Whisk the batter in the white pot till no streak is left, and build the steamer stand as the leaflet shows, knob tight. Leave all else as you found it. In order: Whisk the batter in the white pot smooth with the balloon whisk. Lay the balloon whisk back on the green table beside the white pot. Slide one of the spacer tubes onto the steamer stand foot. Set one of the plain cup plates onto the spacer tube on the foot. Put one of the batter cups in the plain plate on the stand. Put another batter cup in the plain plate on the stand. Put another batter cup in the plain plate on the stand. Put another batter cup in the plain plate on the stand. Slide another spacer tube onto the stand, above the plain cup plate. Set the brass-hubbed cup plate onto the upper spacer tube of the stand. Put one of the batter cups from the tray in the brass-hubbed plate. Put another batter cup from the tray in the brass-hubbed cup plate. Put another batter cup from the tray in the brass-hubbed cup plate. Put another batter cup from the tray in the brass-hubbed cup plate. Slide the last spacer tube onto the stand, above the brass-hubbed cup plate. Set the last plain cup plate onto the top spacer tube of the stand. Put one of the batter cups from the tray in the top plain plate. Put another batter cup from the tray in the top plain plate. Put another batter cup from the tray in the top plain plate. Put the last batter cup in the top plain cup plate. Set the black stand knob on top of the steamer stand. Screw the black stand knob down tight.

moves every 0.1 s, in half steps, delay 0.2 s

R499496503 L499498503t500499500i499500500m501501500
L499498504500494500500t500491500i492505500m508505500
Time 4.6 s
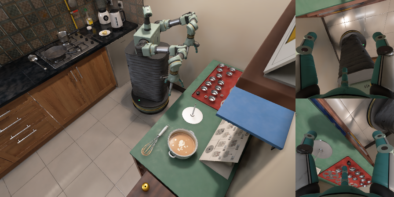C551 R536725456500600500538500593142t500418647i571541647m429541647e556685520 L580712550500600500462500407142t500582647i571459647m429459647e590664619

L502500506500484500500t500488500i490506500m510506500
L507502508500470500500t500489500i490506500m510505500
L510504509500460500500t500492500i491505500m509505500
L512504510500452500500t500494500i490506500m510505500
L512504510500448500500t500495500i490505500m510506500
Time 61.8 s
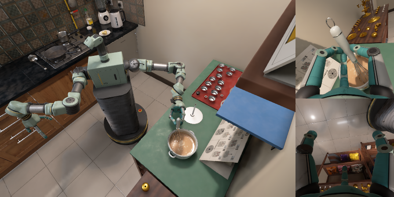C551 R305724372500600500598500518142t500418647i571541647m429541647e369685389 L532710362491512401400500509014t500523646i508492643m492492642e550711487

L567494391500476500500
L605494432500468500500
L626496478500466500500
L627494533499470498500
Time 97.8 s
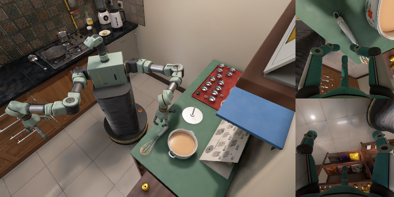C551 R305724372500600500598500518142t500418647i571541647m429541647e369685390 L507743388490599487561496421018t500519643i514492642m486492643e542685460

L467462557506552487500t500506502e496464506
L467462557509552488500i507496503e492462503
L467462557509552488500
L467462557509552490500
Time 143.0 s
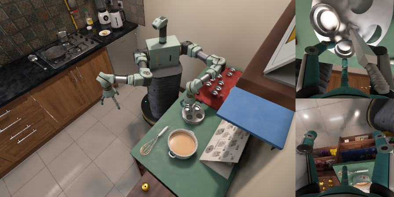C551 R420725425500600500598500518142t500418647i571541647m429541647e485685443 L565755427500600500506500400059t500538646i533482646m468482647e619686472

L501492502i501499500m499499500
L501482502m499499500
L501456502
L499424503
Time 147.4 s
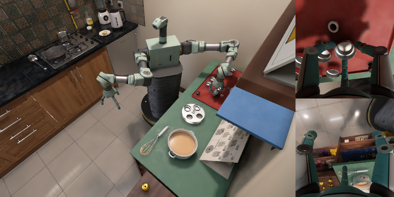C551 R421724425500600500598500518142t500418647i571541647m429541647e485685443 L633762470500600500459500409056t500536646i531482646m468482647e665689532

L499494503t500483495i479512492m522513491
L499474503t500485496i482510494m519511493
L498450501t500487496i484509494m517510494
L492420496t500489497i486508495m515509495
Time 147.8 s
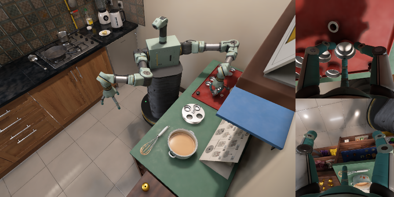C551 R421724425500600500598500518142t500418647i571541647m429541647e485685443 L633761470500600500459500409052t500534646i529483646m470483646e665689532

L483400489t500490497i487508495m514509495
L461390468i488507496m513508496
L440392445502502499500t500491497i489507496m512508496
L418398426
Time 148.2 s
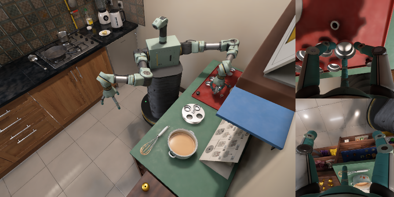C551 R421724425500600500598500518142t500418647i571541647m429541647e485685443 L632751469500600500459500409052t500535646i529483646m470483646e664685531

L406406413i489506497
L398410407500502500500
L396414406
L393420405500504500500t500490497i488507496
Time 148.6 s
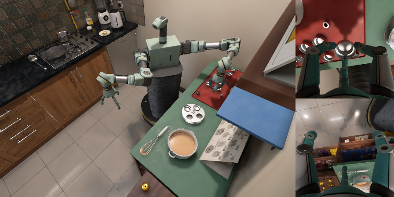C551 R421724425500600500598500518142t500418647i571541647m429541647e485685443 L621736458501600501458501409052t500535646i529483646m470483646e657675516

L392424403
L389430400
L388438398498502501500
L386448397498502501500
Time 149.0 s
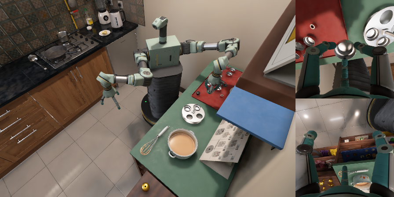C551 R421724425500600500598500518142t500418647i571541647m429541647e485685443 L605724444501600501457501410052t500535646i529483646m470483646e643666499

L385458395
L383474396498502501500
L383490394498504501500
L383514396
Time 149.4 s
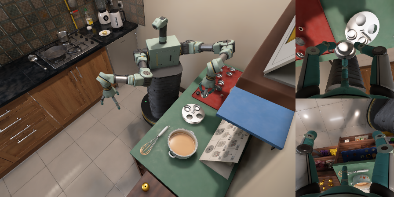C551 R420725425500600500598500518142t500418647i571541647m429541647e485685443 L589717428501600501456501410052t500535646i529483646m470483646e625662484

L392536401
L417566424
L446594451
L475616477
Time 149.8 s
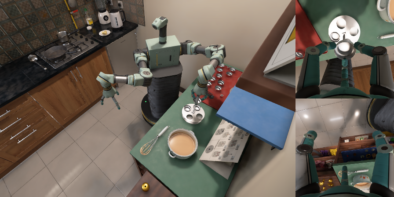C551 R420725425500600500598500518142t500418647i571541647m429541647e485685443 L572719412500600501455501411052t500535646i529483646m470483646e605665472

L491624493
L498616501
L501598502
L499566504
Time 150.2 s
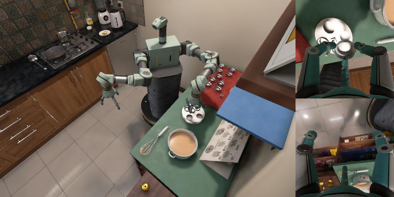C551 R420725425500600500598500518142t500418647i571541647m429541647e485685443 L567736407501600501455501411052t500535646i529483646m470483646e604676467

hold
L501514504
hold
hold
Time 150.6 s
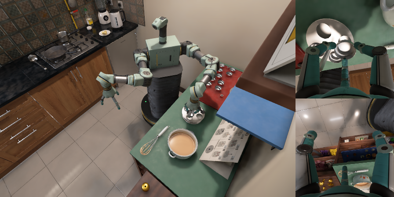C551 R420725425500600500598500518142t500418647i571541647m429541647e485685443 L566746407500600500455500411052t500535646i529483646m470483646e605681467

Li489507496m512509496
hold
L501508504
L503520503
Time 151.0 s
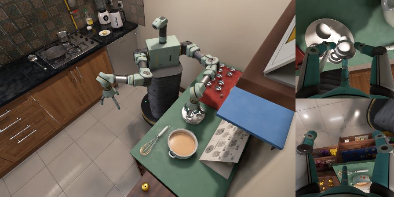C551 R420725425500600500598500518142t500418647i571541647m429541647e485685443 L567747407500600500455500411052t500535646i529483646m470483646e605681467

L503530503
L503534501
L503536501
L501534504
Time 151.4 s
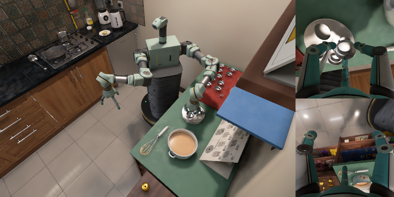C551 R420725425500600500598500518142t500418647i571541647m429541647e485685443 L567750407500600500455500411052t500535646i529484646m470483646e605683466

L501526504
hold
hold
hold
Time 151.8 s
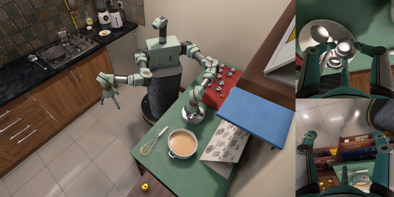C551 R420725425500600500598500518142t500418647i571541647m429541647e485685443 L567755407500600500455500411052t500535646i529484646m470483646e606686466

hold
hold
Lt500494498i494504498m506505498
Lt500500501i499500500m501500500
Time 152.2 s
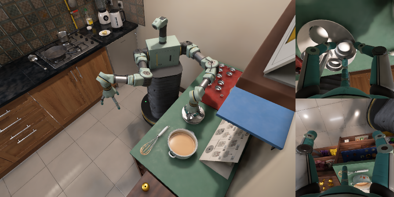C551 R420725425500600500598500518142t500418647i571541647m429541647e485685443 L567755407500600500455500411052t500535646i529484646m470483646e606687466

Lt500501500i501499500m499499500
Lt500502500i502499500m498499500
Lt500502499i502499500m498499500
hold
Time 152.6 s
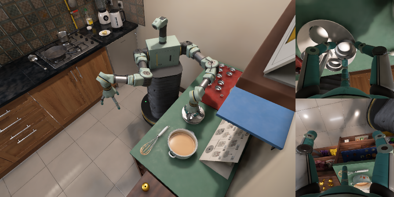C551 R420725425500600500598500518142t500418647i571541647m429541647e485685443 L567755407500600500455500411056t500537646i530483646m469482646e606687466

Li502499500m499499500
Lt500501500i503498500m499499500
L501492502t500501501m499499500
L501482502m499499500
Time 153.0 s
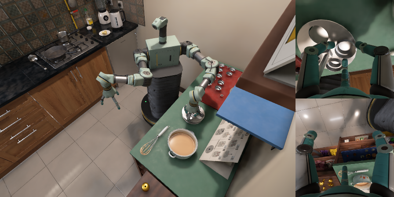C551 R420725425500600500598500518142t500418647i571541647m429541647e485685443 L567755407500600500455500411060t500539646i532482646m467481646e606687466

L499458503
L499430504
L499402504
L501380504
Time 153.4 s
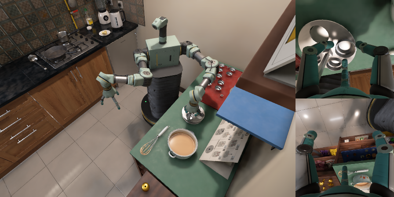C551 R420725425500600500598500518142t500418647i571541647m429541647e485685443 L567753407500600500455500411063t500540647i534480646m466481646e605684466

L504368505t500503500i503498500m497498500
L509364512
L526378531500498500500t500503500
L555408557500496500500
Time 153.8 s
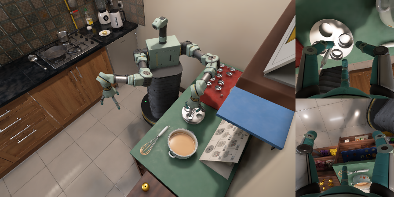C551 R420725425500600500598500518142t500418647i571541647m429541647e485685443 L567736407500600500455500411065t500541647i535480646m465480646e604673468

L583442582500492500500
L603470601500490500500
L612490608500490500500
L612504610500490500500
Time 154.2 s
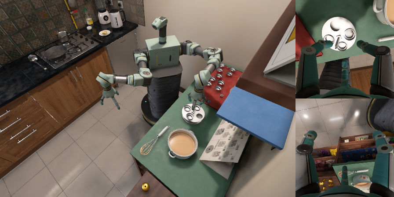C551 R420725425500600500598500518142t500418647i571541647m429541647e485685443 L574722415501600500457500410069t500543646i537479646m463479646e615665476

L611514611502490499500
L608524610502490499500
L608530610502490499500
L607536608500492500500
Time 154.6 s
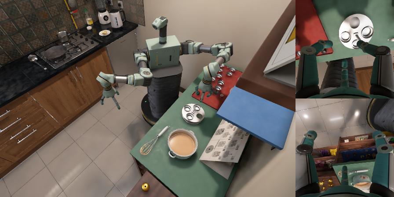C551 R420725425500600500598500518142t500418647i571541647m429541647e485685443 L591723431501600499461500408069t500543646i537479646m463479646e635665490

L607542606501492502500
L605546607500492500500
L604550605502490499500
L602552605502490499500
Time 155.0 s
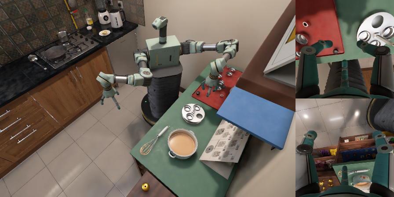C551 R420724425500600500598500518142t500418647i571541647m429541647e485685443 L607729446500600499466500406069t500543646i537479646m463479646e650671506

L602552604502490499500
L602554604500492500500
L601556602500492500500
L599558602500492500500
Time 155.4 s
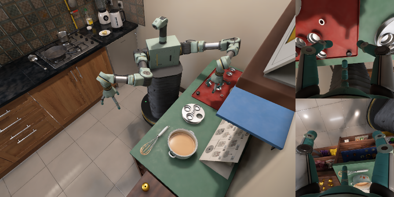C551 R421724425500600500598500518142t500418647i571541647m429541647e485685443 L623736461500600500470500404069t500543646i537479646m463479646e661678524

L595554597500492500500
L585548586500492500500
L563538568
L539522543502496499500
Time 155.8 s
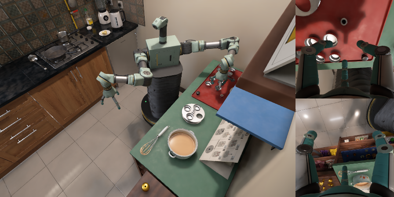C551 R421724425500600500598500518142t500418647i571541647m429541647e485685443 L638745476500600499474499403069t500543646i537479646m463479646e666688543

hold
hold
hold
L499498503
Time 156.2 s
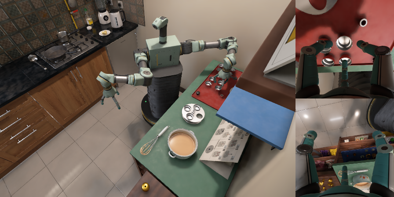C551 R421724425500600500598500518142t500418647i571541647m429541647e485685443 L645749483500600500476500403069t500543646i537479646m463479646e667692550

hold
hold
hold
L496496501
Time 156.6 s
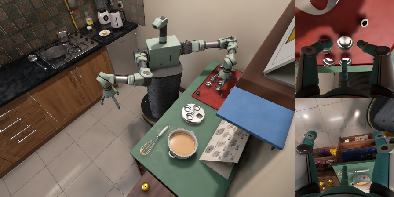C551 R421724425500600500598500518142t500418647i571541647m429541647e485685443 L645749483500600500477500403069t500543646i537479646m463479646e667692550

hold
hold
L494526502
L492554503
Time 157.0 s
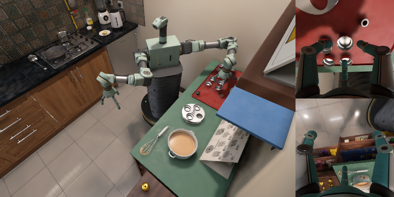C551 R421724425500600500598500518142t500418647i571541647m429541647e485685443 L645749483500600500477500403069t500543646i537479646m463479646e667692550

L492572503
L494568502
L496546501
hold
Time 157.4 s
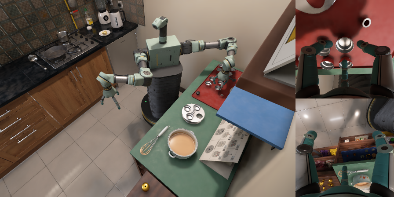C551 R421724425500600500598500518142t500418647i571541647m429541647e485685443 L644757483500600501477501403069t500543646i537479646m463479646e667694549

L499508503
Lt500496500i497502500m503502500
Lt500495500m504502500
Lt500495500i496502500
